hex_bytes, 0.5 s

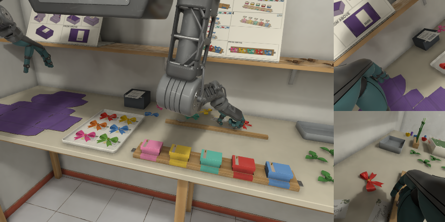R 314 448 853, 8 94 34, 97 1 -26, 43, tips 15 7 119, 15 87 120, 6 43 74, -10 40 66. L -545 227 899, 1 100 1, -39 1 -92, 96, tips 15 12 123, 21 -106 124, 4 -106 125, -13 -107 122. Base. Camera 476, 2 41 91, 100 -5 0

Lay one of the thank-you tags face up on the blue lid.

80680B8E980080080091680181C7DA7FF7E37D7800800800800800800800800800800800800000800800800800800800800800800800800800800800800
